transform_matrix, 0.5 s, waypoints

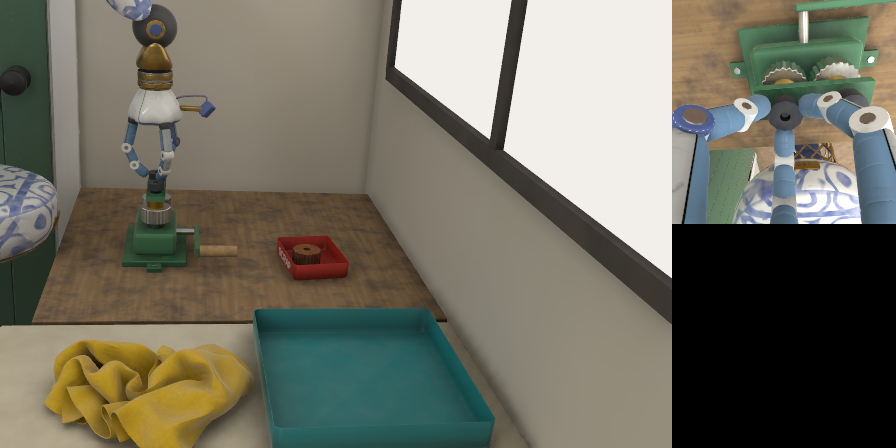R 398 59 142, 1 0 -100, -57 -82 -1, 26, tips 0 -21 146, 19 11 147, -17 10 146. Base. Camera 444 -1360 586, 19 92 -35, 98 -17 8
matrix: 0.821 -0.571 0.012 0.398 -0.571 -0.821 -0.001 0.059 0.010 -0.007 -1.000 0.142; gripper: 0.026; thumb: 0.000 -0.021 0.146; index: 0.019 0.011 0.147; middle: -0.017 0.010 0.146
base: 0.000 0.000 0.000

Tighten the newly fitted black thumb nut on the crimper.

matrix: 0.818 0.575 0.013 0.399 0.575 -0.818 -0.003 0.058 0.009 0.009 -1.000 0.145; gripper: 0.033; thumb: 0.000 -0.024 0.146; index: 0.021 0.012 0.146; middle: -0.022 0.013 0.146
